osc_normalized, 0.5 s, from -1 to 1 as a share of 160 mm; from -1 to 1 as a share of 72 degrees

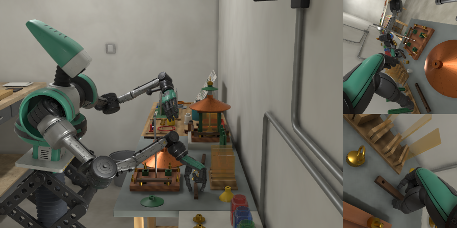R 599 -114 16, 0 -27 -96, 100 0 0, 17, tips 15 25 125, 16 69 126, 7 44 74, -10 40 66, -21 39 59. L 497 294 206, 42 -21 -88, 21 97 -12, 96, tips 15 12 123, 21 -106 124, 4 -106 125, -13 -107 122, -28 -104 102. Base. Camera 573 -1692 700, -4 97 -23, 100 4 -1

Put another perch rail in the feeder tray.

[-0.003, -0.001, -0.009, 0.000, 0.000, 0.000, 0.82, 0.001, 0.033, 0.000, 0.000, -0.046, 0.000, 0.000, 0.000, 0.000, 0.000, 0.000, 0.000, 0.000, 0.000, 0.000, 0.000, 0.000, 0.000, 0.000, 0.000, 0.000, -1.00, 0.000, 0.000, 0.000, 0.000, 0.000, 0.000, 0.000, 0.000, 0.000, 0.000, 0.000, 0.000, 0.000, 0.000, 0.000, 0.000, 0.000, 0.000]
